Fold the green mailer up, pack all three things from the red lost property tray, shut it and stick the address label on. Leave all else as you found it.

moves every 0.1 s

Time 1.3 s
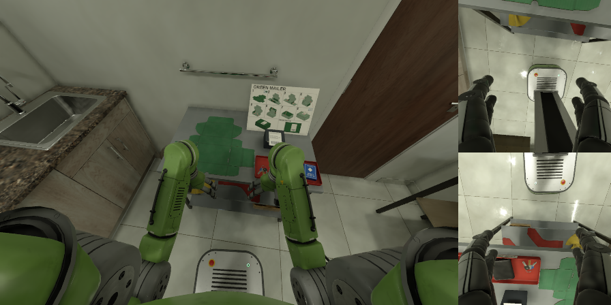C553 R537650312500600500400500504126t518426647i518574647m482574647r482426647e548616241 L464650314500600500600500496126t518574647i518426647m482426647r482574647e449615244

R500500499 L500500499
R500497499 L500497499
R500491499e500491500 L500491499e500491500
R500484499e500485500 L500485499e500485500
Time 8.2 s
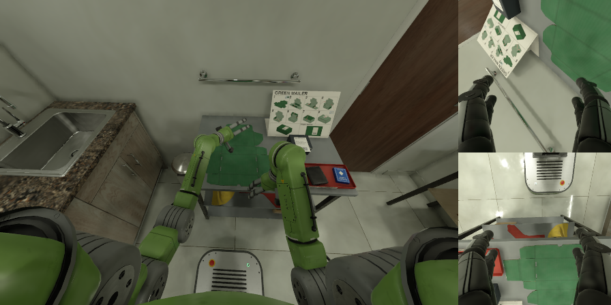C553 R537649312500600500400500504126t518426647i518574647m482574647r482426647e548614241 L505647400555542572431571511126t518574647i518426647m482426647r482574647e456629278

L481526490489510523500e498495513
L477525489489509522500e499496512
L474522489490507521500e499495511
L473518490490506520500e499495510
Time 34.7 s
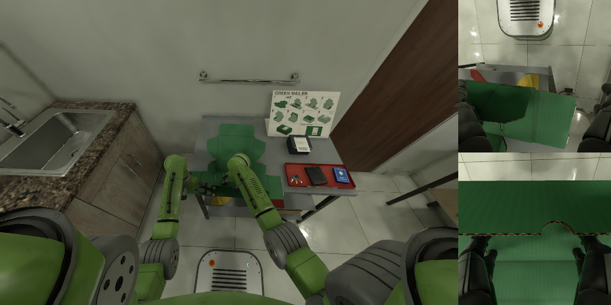C553 R508693349501598521400500504126t519425646i518575646m482574647r482426647e538627265 L454690326516598491401516502126t519601627i518398629m482396627r482602629e449631256

L486495456484499509500m500499495
Rt501506503i500490504 L475497470485504514500m500497492
Rt501506503 L467498490489506515500m500494489
L465498507494504514500m500493488
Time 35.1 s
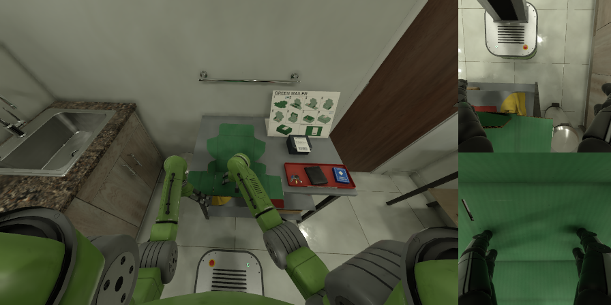C553 R508693349501598521400500504126t519425647i518575646m482574647r482426647e538627266 L443689316499597475400500504126t519601627i518398629m482394626r482602629e449628255

Rt501507502 L476499526499502510500m500493487
Ri500489504e501502497 L490501540502501506500m500494488e499505536
L502502546m500496490
L508503542m500497491
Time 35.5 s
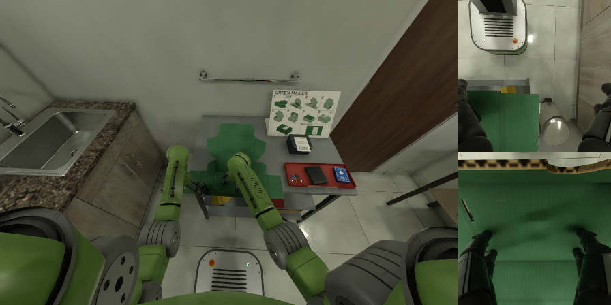C553 R508692349501598521400500504126t519425646i518575646m482574647r482426647e538626266 L440688332492597476400493506126t519601627i518398629m482390622r482602629e449628268

L515502533502500500500m500497492
Rt501508503 L521502522504500500500m500497492
L530501510508500500500m500497492
L535499503510500499500m500498492
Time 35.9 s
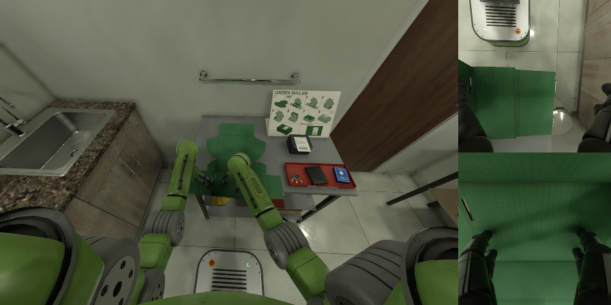C553 R508692349501598521400500504126t519425646i518575646m482574647r482426647e538626265 L449689340492598482400492506126t519601627i518398629m482390621r482602629e451627275

Ri500488504 L525500499507500499500m500498492
Rt501509503 Lm500503501
Li500498498m500507506
Rt501509503 L500500500m500507506
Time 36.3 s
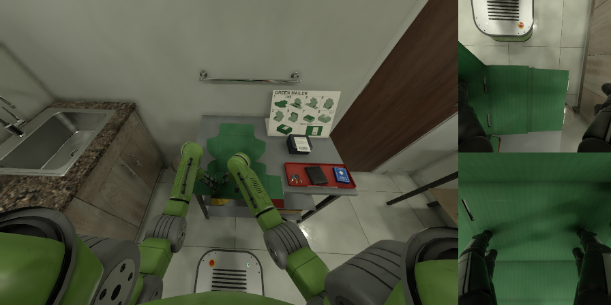C553 R508692349501598521400500504126t519425646i518575646m482574647r482426647e538626265 L453689340492599486400493505126t519601627i518399629m482396628r482602629e452629272

Li500498498m500504503
Ri500487505 Li500498498m500500499
L488497499i500497498
L467494498
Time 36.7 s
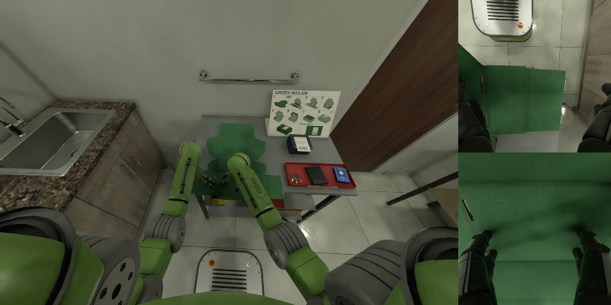C553 R508692349501598521400500504126t519425646i518575647m482574647r482426647e538626265 L450689340493599486400493505126t519601627i518397628m482401633r482602629e451629272

Rt501509503 L450492496501499499500i500498498
Ri500486504 L444493492503498497500i500501500
Rt500510503 L444495487506496494500i500501501
L445498482508494491500
